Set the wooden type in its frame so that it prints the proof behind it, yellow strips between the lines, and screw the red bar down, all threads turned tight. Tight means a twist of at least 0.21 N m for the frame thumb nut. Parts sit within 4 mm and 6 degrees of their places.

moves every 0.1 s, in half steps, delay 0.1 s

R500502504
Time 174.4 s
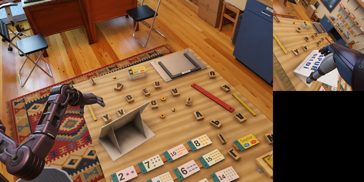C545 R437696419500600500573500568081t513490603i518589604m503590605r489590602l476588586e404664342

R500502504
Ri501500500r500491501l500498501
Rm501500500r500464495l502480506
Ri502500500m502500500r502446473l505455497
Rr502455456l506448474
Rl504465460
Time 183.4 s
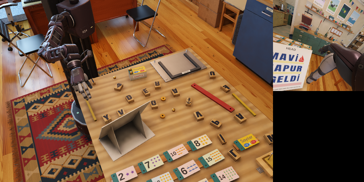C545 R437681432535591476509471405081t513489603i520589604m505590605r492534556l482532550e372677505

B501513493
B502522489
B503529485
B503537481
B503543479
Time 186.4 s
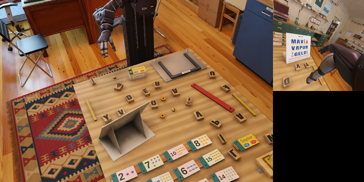C545 R454682504519591462462471412081t513489603i520589604m505590605r492534556l482532550e432677600

hold
R490520507502500500500
R474546506506500500500
R460568507512500499500
R457586511514500499500
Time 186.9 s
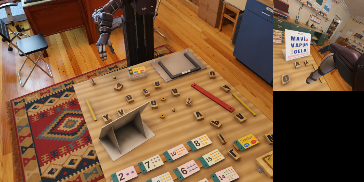C545 R450688505519592465462474411081t513489603i520589604m505590605r492534556l482532550e431679601

R465596513514498501500
R473600516516498501500
R487602519518500499500
R501600520516500499500
R520598523514500499500
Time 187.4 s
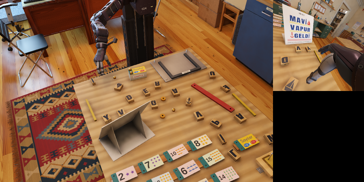C545 R443715509520596479463488408081t513489603i520589604m505590605r492534556l482532550e426688605

R534596526514500499500e504526502
R540594525514500499500
R538592521512500499500
R525574514
R513554507502500500500
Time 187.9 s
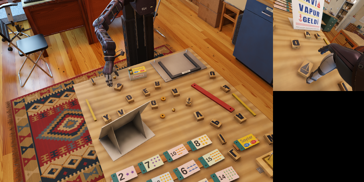C545 R451740515521597491463499407081t513489603i520589604m505590605r492534556l482532550e428696605

R504528504
hold
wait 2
R500500502
R502502502
R508512501
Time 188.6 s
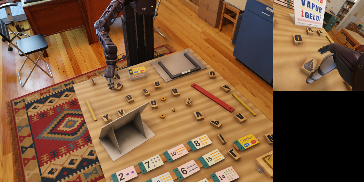C545 R452746515521597491463500407081t513489603i520589604m505590605r492534556l482532550e430700606

R516524503500498500500
R516528501
R512526499
R508516499
hold
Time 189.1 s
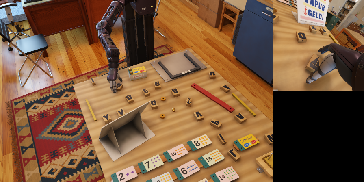C545 R455752515521597492464500407081t513489603i520589604m505590605r492534556l482532550e433702605

hold
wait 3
R500498506
hold
hold
R500500502
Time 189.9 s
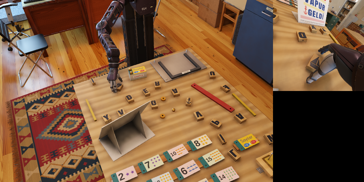C545 R455751515521597492464500407081t513489603i520589604m505590605r492534556l482532550e432702605

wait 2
R502502500
R502506500
R502510500
R502510502
R502508502
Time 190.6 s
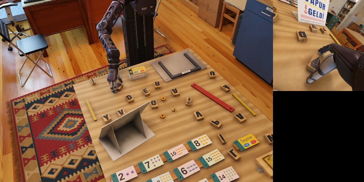C545 R455753515521597492464500407081t513489603i520589604m505590605r492534556l482532550e433703605

R500508502
R500510502
R502512502
R502500502
hold
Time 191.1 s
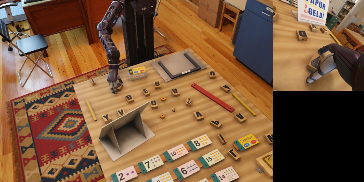C545 R455754515521597491464499407081t513489603i520589604m506590605r492534556l482532550e434703605

hold
hold
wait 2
R502492502502500500500t500511501i500485501m500488500
R504486504t500512501
R504488504t500513501i500487500m500488500
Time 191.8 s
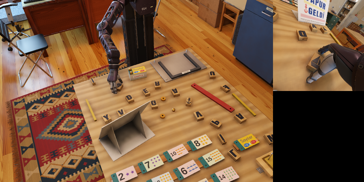C545 R455753515521597492464500407081t513491604i520586605m505588605r492534556l482532550e434703605

Rt500511500i500490500m500488500
Rt500511500i500495500m500488500
Rt500505500i500495500m500495500
Rt500504500i500497500m500496500
Ri500499500m500499500
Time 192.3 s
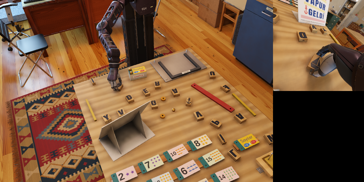C545 R456752515521597492464501407048t513508605i520569605m505570605r492534556l482532550e433702605

Rt500509499i500496499m500495499r500500498l500501499
Rt501515498i500494499m500494498l501500498
Rt501515498i499493499m500493498r500500497
Rt501516498i499491500m500491499l501500498
Rr500500498l500500498
Rr500500498l500500498
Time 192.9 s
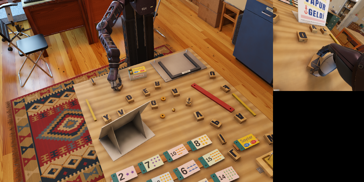C545 R456752515521597492464501407045t513510604i520568605m505568605r492534553l483532548e433702605

Rr500500498l500500498
hold
Rr500500498l500501498
hold
R502496502
R506476504r500501498l500501499
R516454503500498500500
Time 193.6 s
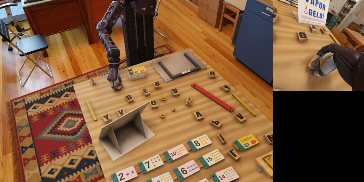C545 R456751515521597492464501407045t513510604i520568606m506568606r492533550l482534544e433702605

R542442505
R573442507500496500500t501514498i500493499m500493498r500501499l500501499
R595460507500492500500
R601480507500492500500
R605492507500494500500r500501499
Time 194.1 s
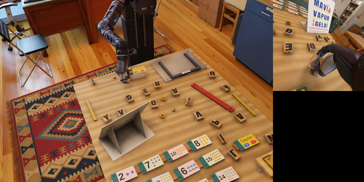C545 R473738516521597493468501405045t513510604i520567605m506568605r492535548l482535543e437699602

R607500510500492500500
R607500512500490500500e559496482
R605500515500490500500e561494484
R606500521500488500500e561498488
R604500525500486500500e558500492
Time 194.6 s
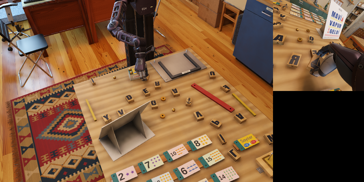C545 R502737519522598495476501403045t513510604i520567605m506568605r492536547l482535543e453699597

R602500529500484500500e556498494
R601500533500482500500
R601500539500480500500
R599500543500478500500
R597500545500476498500
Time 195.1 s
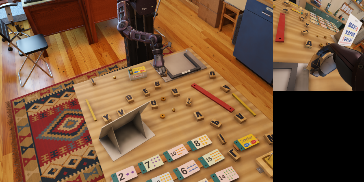C545 R527738526522598499490501400045t513510604i520567605m506568605r492536547l482535543e469700596

R596500549500476498500
R594500553500474500500
R588500556500472500500e543496507
R588502560500472500500e545492507
R588502560500472500500
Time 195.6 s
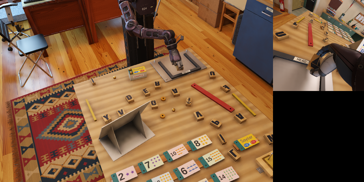C545 R555738541521598505517501401045t513510604i520567605m506568605r492536547l482535543e482701598

R588506560500472500500
R580514556500472500500
R561522544500478498500
R538526527500488498500
R517516513
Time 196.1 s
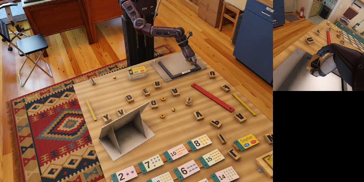C545 R574740554520598510538501408045t513510604i520567605m506568605r492536547l482535543e495701602

R506506506500498500500
hold
hold
hold
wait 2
R500518498500502500500
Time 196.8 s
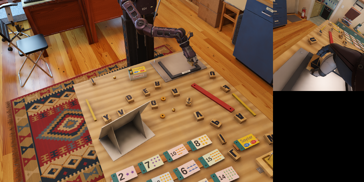C545 R576742556520597510541501409045t513510604i520567605m506568605r492536547l482535543e497702604

R502534494500504500500
R506534496
R506524500
R506514500
R510508497t502518498m499494499
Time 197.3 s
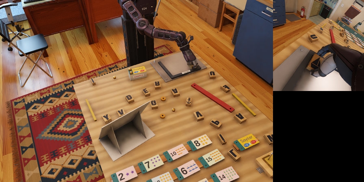C545 R577749555520597510539501408045t512508604i520566605m506566604r492536547l482535543e500704606

hold
Rt503519498m499496500
Rm500496500
hold
Rt502514499i499497500m500497500
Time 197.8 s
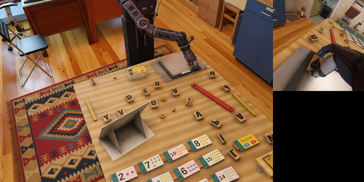C545 R578749555520597510539501408045t513507604i520565605m505565604r492536547l482535543e501703606

R504504500t501505500i500499500m500499500
R504500500t500499500i500501500m500501500
R502498500t500497500i500503500m500503500
R502490500t500496500i500505500m500505500
R498466500t500487500i500516500m500516501r500500503l501498502
R492446499498496500500t500487499r500499503l500499502
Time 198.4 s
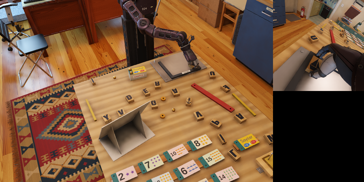C545 R578748554520597510539502408052t512504604i520568605m505568604r492536547l482535543e501703606

R469450488498482504500t500494500r500498506l500498505
R444468474496468506500t500501500r500499504l500500503e446478470
R429484467494462506500
R425494465494462506500t500502500r500500502l500500501
R417500464495462508500l500500501
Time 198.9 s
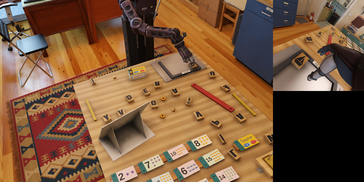C545 R565737548514599510559500420074t512495604i520582605m505582605r492534553l482534547e490699600

R409500460493464509500r500500502
R403500457491468509500l500500501
R399500455490470507500l500500501
R399500457488474507500l501499502
R405500459488480507500
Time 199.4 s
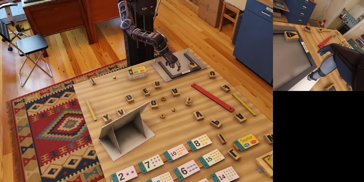C545 R539737536504600505581500441074t512496604i520582605m505582605r492534555l482533549e475698596

R423500467492486507500
R444500478494490504500
R473500490
hold
R500500502
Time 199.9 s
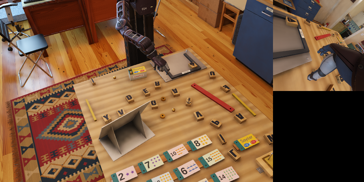C545 R523737529501600500586500450074t512496604i520582605m505582605r492534555l483532550e467697595

hold
hold
B502504498
B504510496
B508517493
B511524490
